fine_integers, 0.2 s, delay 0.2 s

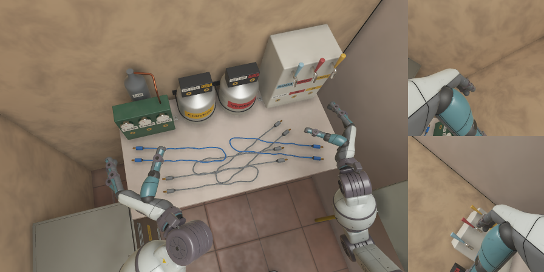R 715 -207 352, 86 49 -10, 50 -87 0, 119, tips 21 -14 152, 30 130 154, 6 130 155. L 654 434 567, 99 -11 -6, -9 -97 24, 119, tips 21 14 152, 30 -130 154, 6 -130 154. Base. Camera 412 308 1243, 36 -9 -93, -24 -97 0
71453,-20733,35168,-20325,-5419,-18451,11900,2125,-1353,15192,2996,12960,15360,572,13028,15451,65361,43354,56702,21270,1390,19721,11900,2143,1366,15190,2989,-12967,15357,579,-13018,15447,0,0,0

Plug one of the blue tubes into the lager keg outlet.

71452,-20342,35248,-20345,-5448,-18461,11900,2124,-1353,15192,2996,12954,15362,572,13022,15453,65338,43790,56584,21246,1413,19701,11900,2144,1365,15190,2989,-12968,15357,579,-13018,15446,484,4571,1223
